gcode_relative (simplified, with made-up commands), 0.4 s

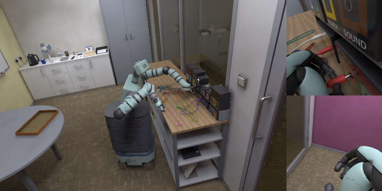R 426 -480 243, 52 6 -85, 10 -99 0, 15, tips 14 20 90, 14 59 92, 6 36 62. L 682 122 24, 48 14 -87, 28 -96 0, 1, tips 14 -28 90, 16 -46 90, 5 -38 52. Base. Camera 507 -1585 1013, -17 85 -49, 98 12 -13

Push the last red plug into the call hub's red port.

T1 G91 G1 X0.3 Y0.1 Z-0.1
T2 G91 G1 X-7.3 Y-2.1 Z0.0 A0.0 B0.0 C0.0 S0.0
T2 M100 (thumb) 0.1 4.1 2.7
T2 M100 (index) -0.2 -3.0 3.5
